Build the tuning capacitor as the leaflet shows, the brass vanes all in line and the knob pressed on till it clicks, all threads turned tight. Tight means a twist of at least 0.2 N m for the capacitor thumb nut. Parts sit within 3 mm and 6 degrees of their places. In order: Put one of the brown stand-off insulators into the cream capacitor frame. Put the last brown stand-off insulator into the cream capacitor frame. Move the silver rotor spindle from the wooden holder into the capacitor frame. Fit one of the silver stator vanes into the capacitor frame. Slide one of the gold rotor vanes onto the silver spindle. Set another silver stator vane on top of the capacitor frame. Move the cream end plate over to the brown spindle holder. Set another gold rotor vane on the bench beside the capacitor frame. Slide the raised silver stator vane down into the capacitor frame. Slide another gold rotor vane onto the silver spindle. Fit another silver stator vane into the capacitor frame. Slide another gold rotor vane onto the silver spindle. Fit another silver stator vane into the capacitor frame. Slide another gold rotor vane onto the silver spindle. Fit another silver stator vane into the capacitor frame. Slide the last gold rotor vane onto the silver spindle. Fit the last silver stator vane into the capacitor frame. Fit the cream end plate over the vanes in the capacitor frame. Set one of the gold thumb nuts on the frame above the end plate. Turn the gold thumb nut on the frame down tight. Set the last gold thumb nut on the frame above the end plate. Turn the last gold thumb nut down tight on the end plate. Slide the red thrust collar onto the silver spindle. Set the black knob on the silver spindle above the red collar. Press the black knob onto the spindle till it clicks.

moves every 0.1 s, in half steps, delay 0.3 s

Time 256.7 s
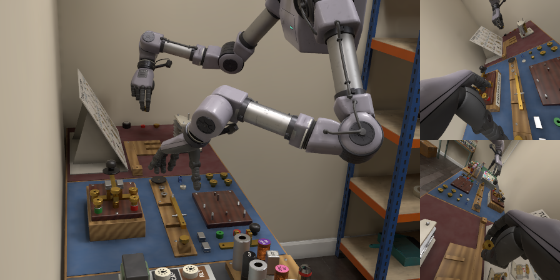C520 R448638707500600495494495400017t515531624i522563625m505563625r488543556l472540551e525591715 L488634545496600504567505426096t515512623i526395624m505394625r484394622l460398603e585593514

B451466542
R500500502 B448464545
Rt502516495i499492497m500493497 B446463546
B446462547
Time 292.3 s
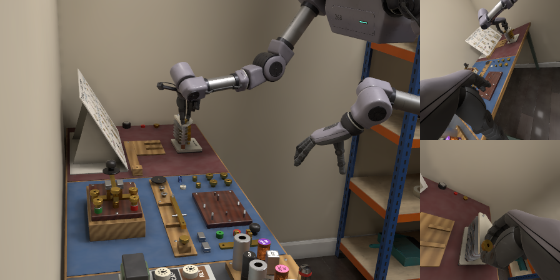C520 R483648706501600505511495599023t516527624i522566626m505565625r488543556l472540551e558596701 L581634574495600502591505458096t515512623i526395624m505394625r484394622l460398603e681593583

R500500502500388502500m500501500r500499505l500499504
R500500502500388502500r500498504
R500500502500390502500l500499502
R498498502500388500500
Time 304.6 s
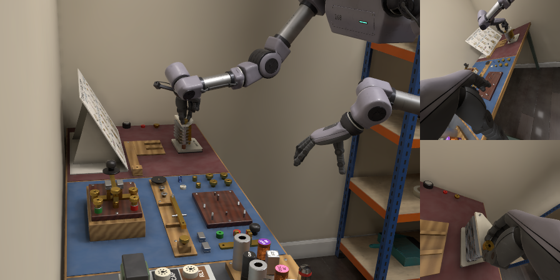C520 R482648706501600505536495593018t514531624i522562625m505564625r488543555l472540550e552591700 L580634574495600502591505458096t515512623i526395624m505394625r484394622l460398603e681593583

Rt502509498i500495499m500496499
R500500500500496500500t501503499i500498499m500499499
R500500500500492500500t500499500i500501500m500501500
R502502500500484500500
R500500500498464500500t500499500i500501500m500501500
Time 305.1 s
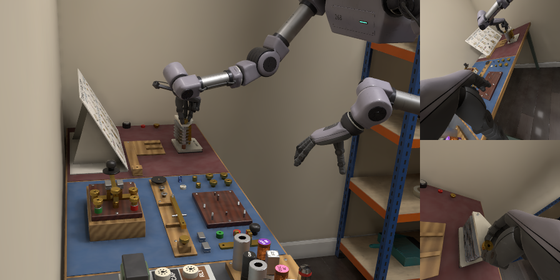C520 R483648706502600505538494592018t515530624i522563625m505563625r488543555l472540550e550590699 L581634574495600502591505458096t515512623i526395624m505394625r484394622l460398603e681593583

R500502500498442500500i500501500m500501500
R502502500500422502500t500497500i500503500m500503500
R502502500500406502500t500495500i500505500m500506500r500499503l500499503
R502500500500400500500t500496500m500505500r500499505l500499504
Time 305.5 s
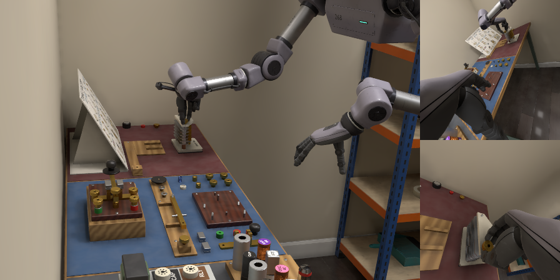C520 R483648706501600505518495598022t515528624i522565625m505564625r488543555l472540550e554593700 L581634574495600502591505458096t515512623i526395624m505394625r484394622l460398603e681593583

R502500502502400500500i500503500r500499505l500499505
R500500502500396502500r500499505l500499505
R500500502498400502500r500499505l500499504
R500498502498398502500r500499504l500499504
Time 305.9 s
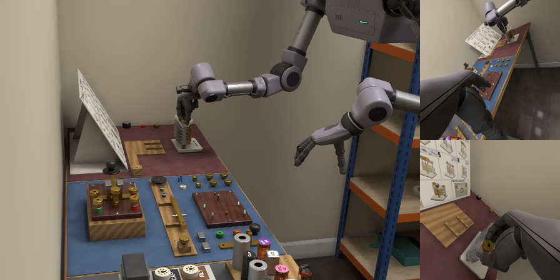C520 R483648706498600504450495586031t515524624i522569625m505570625r488542559l473539553e572604706 L581634574495600502591505458096t515512623i526395624m505394625r484394622l460398603e681593583

R500500502500396500500r500499503
R498500502500398500500r500499502
R498498500498398500500
R498498500496398500500
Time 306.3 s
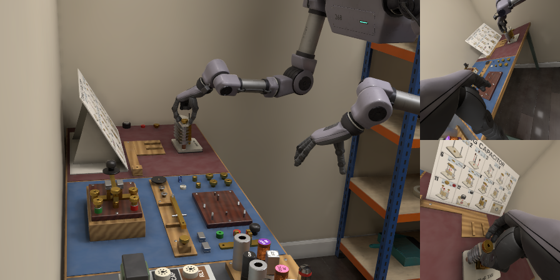C520 R483648706496600502407495536032t515523624i523570625m505570625r489541564l473538558e586610720 L581634574495600502591505458096t515512623i526395624m505394625r484394622l460398603e681593583

R498500500496396500500
R498500502498400498500
R498498500498400498500
R498496500498414498500
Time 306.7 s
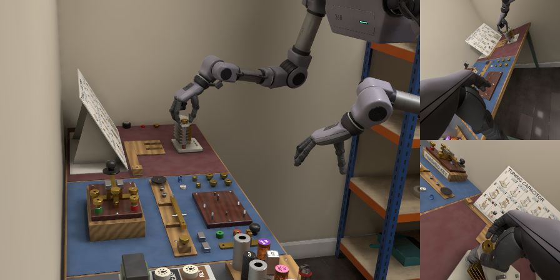C520 R483648706495600499409495460032t515523624i523570625m505570625r489540566l473538560e584608741 L581634574495600502591505458096t515512623i526395624m505394625r484394622l460398603e681593583

R498496500498434498500
R500498500498458498500
R500500500498478498500
R500500502498490498500
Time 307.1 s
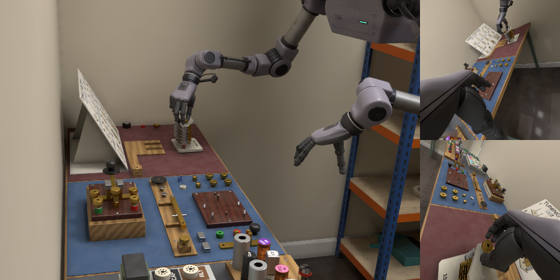C520 R483648706497600497463496407032t515523624i523570625m505570625r489540566l473538560e570601753 L581634574495600502591505458096t515512623i526395624m505394625r484394622l460398603e681593583

hold
hold
hold
R500500500t500502500i500497500m500497500
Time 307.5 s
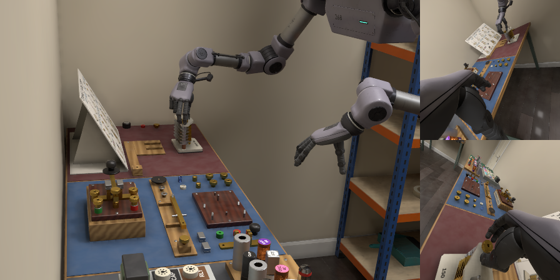C520 R483648706498600495478495403032t515523624i523570625m505570625r489540566l473538560e564598753 L581634574495600502591505458096t515512623i526395624m505394625r484394622l460398603e681593583

R500502502t500506500i499493500m500494500
Rt500509500i499490500m500491500
Rt500509500i500495500m500496500
R502500500502502500500t500498500i500500499m500496500
Rt501503499i500495499
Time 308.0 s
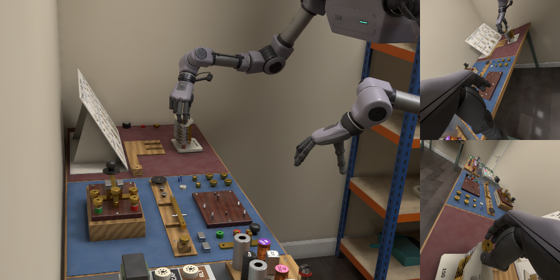C520 R483648707498600495478494403024t515527624i522566625m505566625r489540566l473538560e564598753 L581634574495600502591505458096t515512623i526395624m505394625r484394622l460398603e681593583

Rt502514495i499489497m500493497r500500498l500500498
Rt503525491i499485496m500489495r500500497
R500502502500504500500t503525491i499486495l500500497
R500504500500512500500i499485495m500489495r500500497
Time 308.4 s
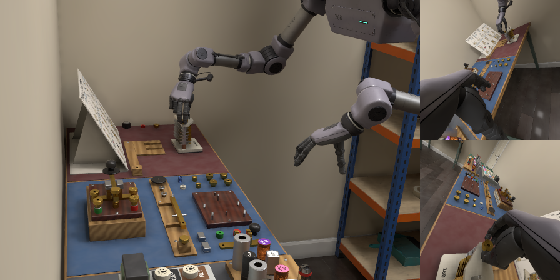C520 R483648706498600495477495403020t515528624i522564625m505563625r489540566l473538560e565598753 L581634574495600502591505458096t515512623i526395624m505394625r484394622l460398603e681593583

R500504500500528500500t503524491r500500497l500500498
R500506502500544500500t503526490i499484495m500488495l500500498
R500506502500550500500t504527490r500500497l500500498
R500504502500550500500l500500498
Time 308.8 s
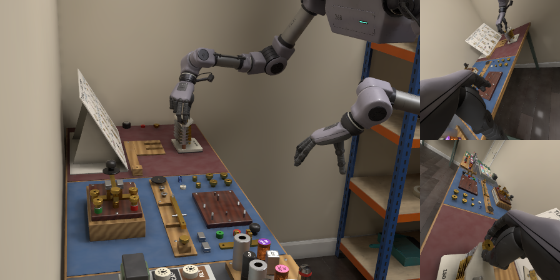C520 R483649706498600495471495405017t515530624i522563625m505561624r489540562l473538556e566599753 L581634574495600502591505458096t515512623i526395624m505394625r484394622l460398603e681593583

R500504502500552500500t508527490r500501497l500501498
R500504502500552502500
R500504502502552502500
R500504502502552500500t510527490m500487494r500501498l500501498
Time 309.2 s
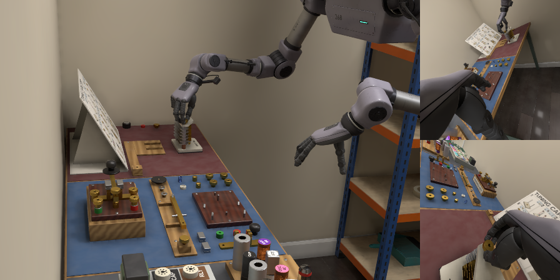C520 R483649706497600496439495421016t510531623i522562625m505562625r489540559l473538554e574602753 L581634574495600502591505458096t515512623i526395624m505394625r484394622l460398603e681593583

R500504502500552500500
R500504502500550500500
R500504502502532500500t511528490r500501500l500501499
R500504502502512500500
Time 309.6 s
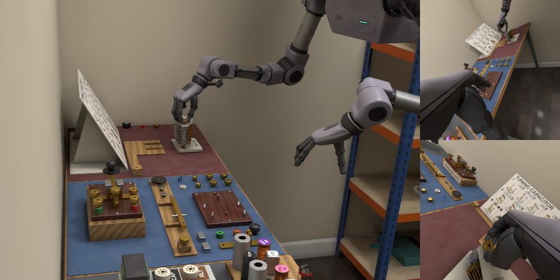C520 R483649706495600497414495450016t510531623i522561625m505562625r488542557l472539552e582607746 L581634574495600502591505458096t515512623i526395624m505394625r484394622l460398603e681593583

R500504504t513528489r500501500
hold
R500504504500506500500
R500504504500522500500
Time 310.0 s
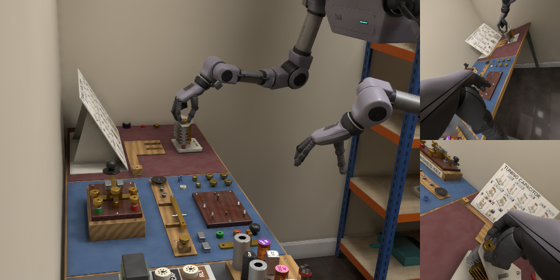C520 R483649706495600498406495466016t510531623i522561625m505562625r488543556l472540551e585609740 L581634574495600502591505458096t515512623i526395624m505394625r484394622l460398603e681593583

R500504502500538500500
R502504500500530500500
Ri498482493m500492496
hold
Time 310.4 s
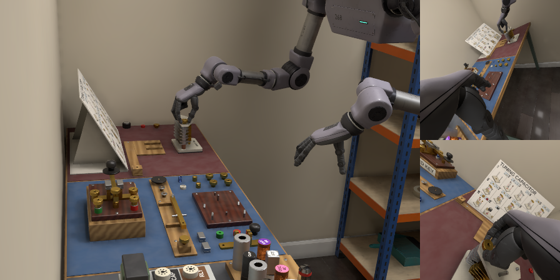C520 R483649707495600499403494477015t513531624i522563626m505560624r488543556l472540551e586609738 L581634574495600502591505458096t515512623i526395624m505394625r484394622l460398603e681593583

hold
hold
R502504496500524500500
R502504496500540500500
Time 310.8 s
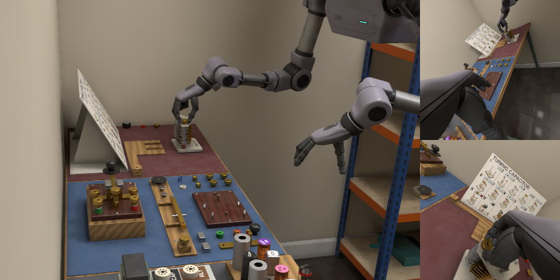C520 R483649707494600499401494485015t515531623i522564626m505559623r488543556l472540551e587610735 L581634574495600502591505458096t515512623i526395624m505394625r484394622l460398603e681593583

R501502494500530500500
hold
hold
hold
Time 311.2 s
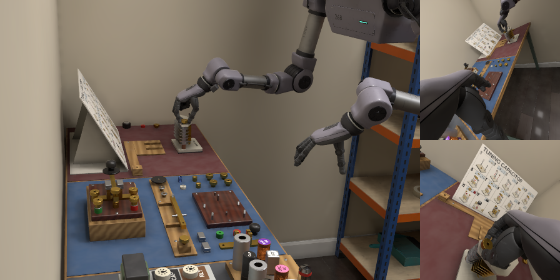C520 R483649707494600501400494502015t515531623i522564626m505558623r488543556l472540551e588610730 L581634574495600502591505458096t515512623i526395624m505394625r484394622l460398603e681593583

Rt505514496i499490497m500496499
R500500496t500501500i500499500m500499500
Rt500499500i500501500m500501500
R500500496
R500498496t501500500i500501500m500501500
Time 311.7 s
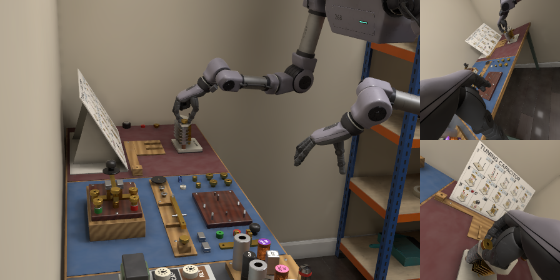C520 R483649707494600501400494504015t514531624i522564626m505559624r488543556l472540551e588610729 L581634574495600502591505458096t515512623i526395624m505394625r484394622l460398603e681593583

R500496496t501499500i500501500m500501500
Rt501496500i500505500m500505500
Rt502492500i501507499m500510500r500498504l500499504
Rt501493500i501505499m500511500r500499505l501497505
